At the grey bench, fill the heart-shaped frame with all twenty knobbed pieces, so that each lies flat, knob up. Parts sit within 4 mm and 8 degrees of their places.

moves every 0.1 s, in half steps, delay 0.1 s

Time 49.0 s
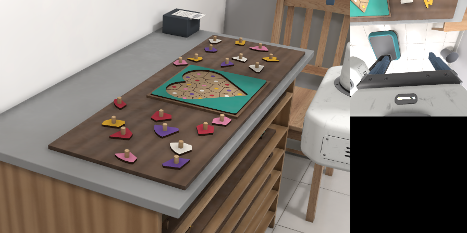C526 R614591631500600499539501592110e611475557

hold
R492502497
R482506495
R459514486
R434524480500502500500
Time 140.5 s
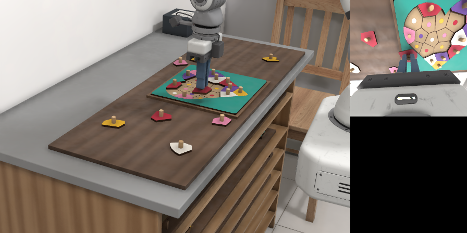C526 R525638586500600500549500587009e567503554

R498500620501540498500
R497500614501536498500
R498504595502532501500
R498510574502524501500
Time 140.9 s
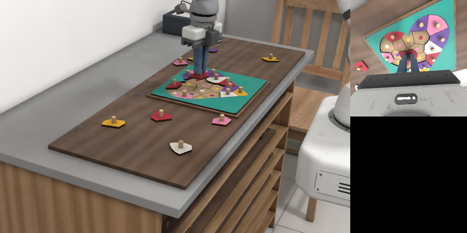C526 R525638610501600499571500570009e566509566

R500520546502516501500
R499528526
R499526509500504500500
R499520502
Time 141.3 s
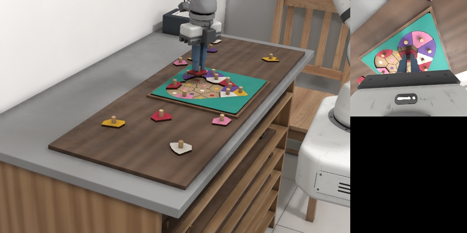C526 R525642621500600500579500561009e565514573

hold
hold
hold
hold
R502504501
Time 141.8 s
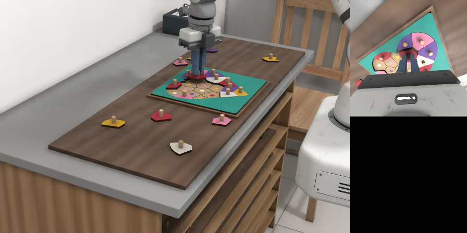C526 R524644621500600500580500560009e564515574

R502506501
R502510501500502500500
R500508500
R502506501
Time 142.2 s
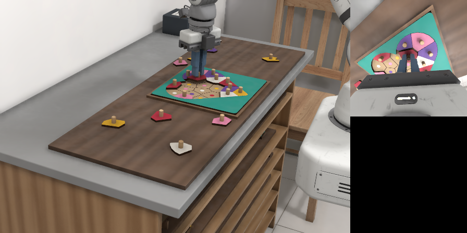C526 R525646622500600500580500560009e564516575

R502502504
R501502506
hold
R500502500
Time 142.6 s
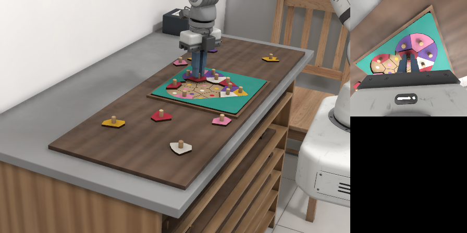C526 R525647622500600500580500559009e564517576

R501502498
hold
hold
hold
R500500500500500500511
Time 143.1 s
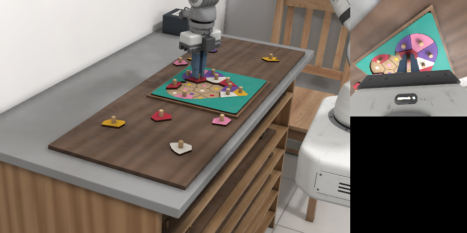C526 R525647622500600500580500559009e564517576

hold
hold
hold
R500498500
R500488500
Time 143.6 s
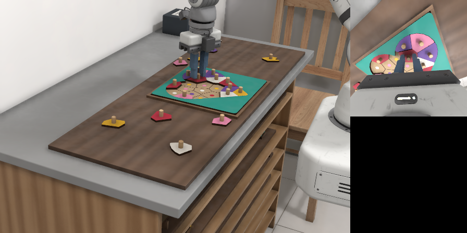C526 R525647622500600500580500559020e563517576

R502476501
R507464504500504500500
R515462510500510500500
R531474526500522500500
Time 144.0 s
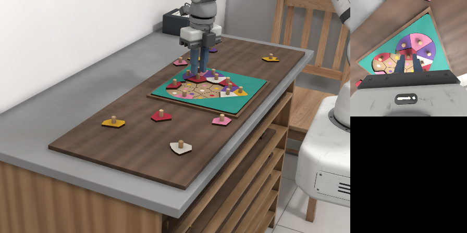C526 R525643623500600500581500559020e565515574

R550488544500536500500
R574498565500552500500
R593500580500566500500
R605500588500574500500
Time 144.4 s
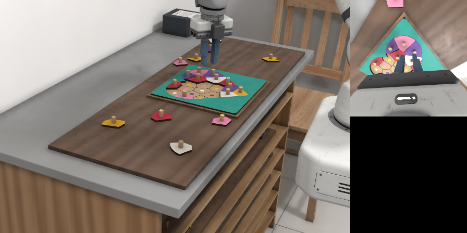C526 R534640631500600500592500539020e571513577

R607500592500576500500
R609498593501576498500
R609498593501578498500
R609498593501578498500
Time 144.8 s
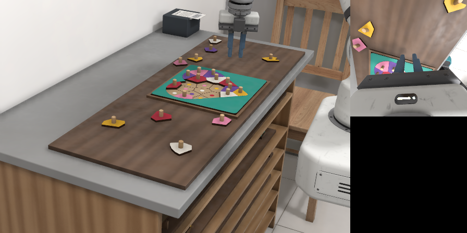C526 R556640648500600499599500488020e582516586

R604500590502574501500
R594502578502566501500
R579506566500556500500
R553506546501540498500
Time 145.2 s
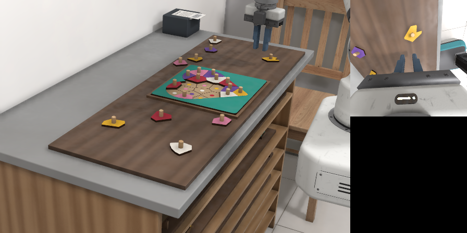C526 R576640666500600500580500441020e592522595

R533508530501524498500
R515504513
hold
R500500500500500500500
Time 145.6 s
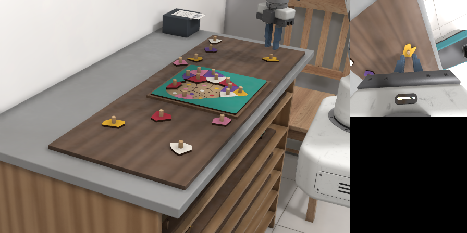C526 R584641673500600500567500426020e596526599

hold
hold
R501514503
R501528503
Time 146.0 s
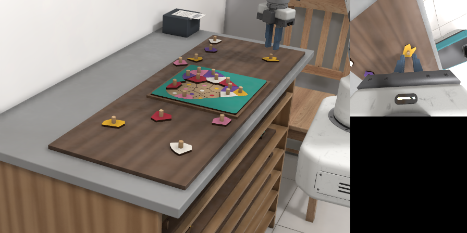C526 R584641673500600500567500425020e596526599

R501538503
R502536501500500500489
R500524500
R500512500
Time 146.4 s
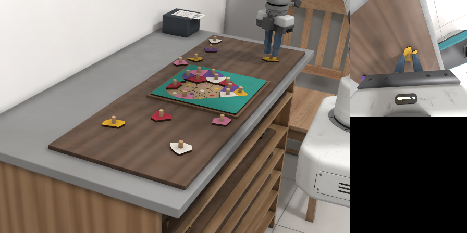C526 R585648673500600500567499426020e596529602

hold
hold
hold
hold
